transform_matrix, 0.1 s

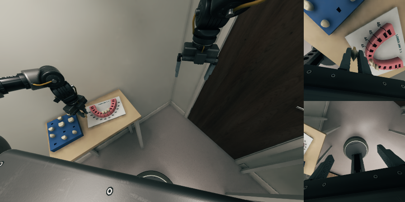R 520 -84 422, 0 0 -100, 0 -100 0, 110. L 411 499 126, -1 0 -100, 99 -12 -1, 17. Base. Camera 125 14 700, 63 11 -77, 18 -98 0
right matrix: 1.000 0.000 0.000 0.520 0.000 -1.000 -0.002 -0.084 0.000 0.002 -1.000 0.422; gripper: 0.110
left matrix: 0.124 0.992 -0.009 0.411 0.992 -0.125 -0.003 0.499 -0.004 -0.008 -1.000 0.126; gripper: 0.017
base: 0.000 0.000 0.000

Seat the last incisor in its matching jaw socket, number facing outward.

right matrix: 1.000 0.000 0.000 0.521 0.000 -1.000 -0.001 -0.084 0.000 0.001 -1.000 0.422
left matrix: -0.054 0.999 -0.003 0.460 0.999 0.054 -0.003 0.462 -0.003 -0.004 -1.000 0.119; gripper: 0.014
